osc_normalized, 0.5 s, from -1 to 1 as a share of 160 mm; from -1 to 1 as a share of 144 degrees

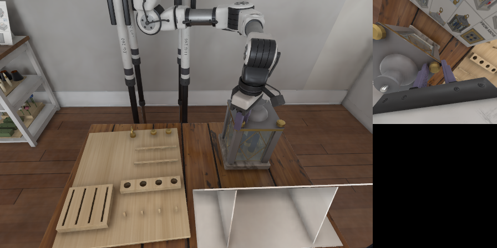R 718 286 223, 0 0 -100, 72 -69 0, 33. Base. Camera 1183 65 646, -74 8 -67, 8 100 3

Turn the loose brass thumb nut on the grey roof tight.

[0.000, 0.000, -0.001, -0.002, 0.000, 0.405, 0.41, 0.000, 0.000, 0.000]
